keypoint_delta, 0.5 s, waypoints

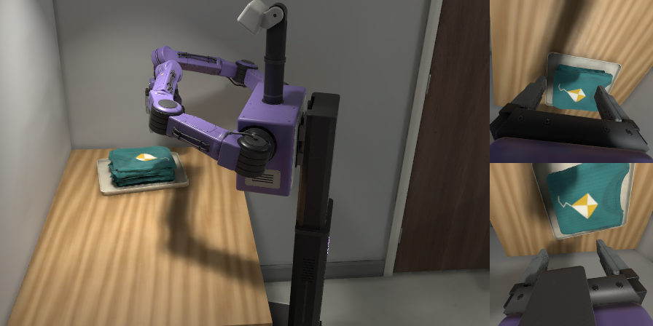R -305 828 2056, -8 100 -2, -96 -8 -28, 94. L -264 828 1876, -8 100 -3, -96 -9 -27, 94. Base. Camera 1069, 1 46 89, 100 -3 0

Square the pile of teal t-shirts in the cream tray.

done
